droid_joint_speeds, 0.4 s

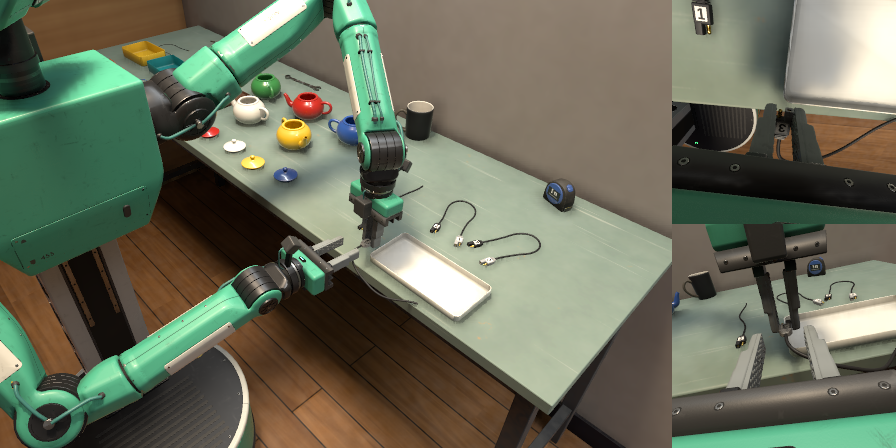R joints 39 -8 -76 88 -132 16 -11, 403 390 75, 8 100 -5, 100 -8 0, 40. L joints -16 118 -10 123 104 -53 -66, 409 461 65, -1 -5 -100, 100 -8 0, 16. Torso joints 609. Camera 956 -152 759, -57 53 -63, 68 73 0

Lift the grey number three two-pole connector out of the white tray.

[0.07, -0.12, -0.11, -0.25, 0.11, -0.17, -0.07, 0.68, -0.01, 0.00, 0.00, 0.01, -0.01, 0.00, 0.00, 1.00, 0.000]
